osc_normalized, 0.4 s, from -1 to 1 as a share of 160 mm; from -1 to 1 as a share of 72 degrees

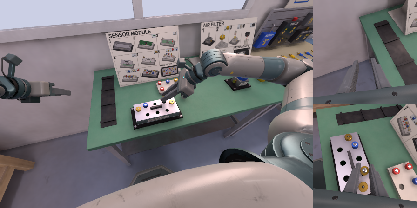R 466 -159 942, 27 53 -80, 90 -45 0, 22. L 588 298 982, 60 -14 -79, -23 -97 1, 34. Camera 125 -20 1372, 57 -17 -80, -28 -96 0

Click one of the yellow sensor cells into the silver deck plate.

[0.000, 0.000, -0.088, 0.000, 0.000, 0.000, 0.99, 0.000, 0.000, 0.000, 0.000, 0.000, 0.000, 0.47]
